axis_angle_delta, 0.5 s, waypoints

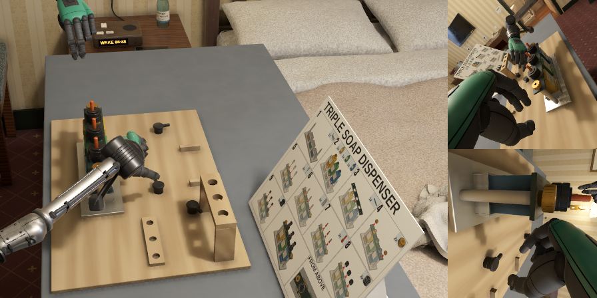R 597 -65 84, 62 36 -70, -51 86 0, 22, tips 15 21 125, 15 73 125, 6 43 74, -10 41 66, -21 39 59. L 472 281 202, 13 -27 -96, -16 94 -28, 20, tips 15 -29 125, 24 -64 125, 6 -64 126, -10 -40 66, -21 -39 59. Base. Camera 483 -1174 902, 20 80 -56, 98 -22 4

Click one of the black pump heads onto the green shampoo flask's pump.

right position: 0.0 0.0 0.0; gripper: 7.6; thumb: 0.0 -2.9 -0.1; index: 0.6 3.0 -0.1; middle: -0.3 4.1 4.9; ring: 0.0 0.0 0.0; little: 0.0 0.0 -0.1
left position: 0.0 0.0 0.0; gripper: 2.0; thumb: 0.0 0.0 0.0; middle: 0.0 0.0 0.0; ring: 0.0 0.0 0.0; little: -0.1 0.0 -0.1
base: 0.0 0.0 0.0
